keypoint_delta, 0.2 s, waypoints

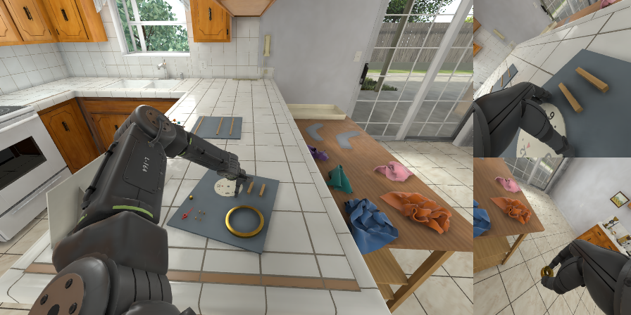R 645 461 223, 0 100 0, 91 0 40, 8, tips 14 26 104, 12 56 106, 5 38 53, -9 36 47, -18 35 42. L 13 549 622, 0 100 1, -32 1 -95, 81, tips 12 12 103, 18 -90 104, 3 -91 105, -10 -91 101, -24 -89 85. Base. Head 48 33. Camera 568, 0 54 84, 100 0 0

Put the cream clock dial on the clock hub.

R500500500507500504493500497t501515495i502483495m500500500r500499500l500500500 L493502502500500499501501499t500501500i500500500m500501500r500500500l500499499 B500500500 E500500
